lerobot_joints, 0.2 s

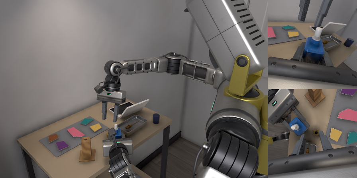R joints 89 24 -85 78 -82 83 -41, 511 -48 104, -2 26 -96, 100 9 0, 40. L joints 16 23 -38 107 61 -28 148, 470 -26 42, 54 -83 -17, -84 -54 0, 40. Torso joints 313. Base. Camera 76 648 627, 38 -82 -43, -91 -42 0
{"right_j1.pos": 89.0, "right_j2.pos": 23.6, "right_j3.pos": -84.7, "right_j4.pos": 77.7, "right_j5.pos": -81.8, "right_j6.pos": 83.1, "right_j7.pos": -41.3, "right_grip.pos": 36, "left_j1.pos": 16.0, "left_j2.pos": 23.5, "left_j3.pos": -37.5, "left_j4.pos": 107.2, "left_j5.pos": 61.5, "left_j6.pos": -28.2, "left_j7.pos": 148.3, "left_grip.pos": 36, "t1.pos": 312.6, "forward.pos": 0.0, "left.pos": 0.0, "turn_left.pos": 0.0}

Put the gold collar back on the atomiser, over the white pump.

{"right_j1.pos": 89.1, "right_j2.pos": 17.6, "right_j3.pos": -89.5, "right_j4.pos": 71.8, "right_j5.pos": -86.7, "right_j6.pos": 86.5, "right_j7.pos": -53.6, "right_grip.pos": 36, "left_j1.pos": 16.1, "left_j2.pos": 23.5, "left_j3.pos": -37.5, "left_j4.pos": 107.2, "left_j5.pos": 61.3, "left_j6.pos": -28.3, "left_j7.pos": 148.4, "left_grip.pos": 27, "t1.pos": 312.6, "forward.pos": 0.0, "left.pos": 0.0, "turn_left.pos": 0.0}
